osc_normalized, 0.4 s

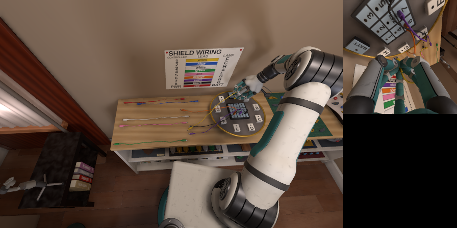R 626 -88 178, -11 50 -86, -21 84 51, 5, tips 0 -11 142, 10 -4 143, 7 8 143, -7 8 143, -10 -3 143. Base. Camera 12 197 865, 52 9 -85, 16 -99 0

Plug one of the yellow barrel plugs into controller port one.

[0.056, -0.031, -0.314, 0.039, 0.006, -0.005, 0.88, 0.000, 0.020, -0.013, -0.013, 0.000, -0.013, 0.000, -0.013, -0.013, 0.006, -0.013, -0.013, 0.007, 0.000, -0.007, 0.000, 0.000, 0.000]
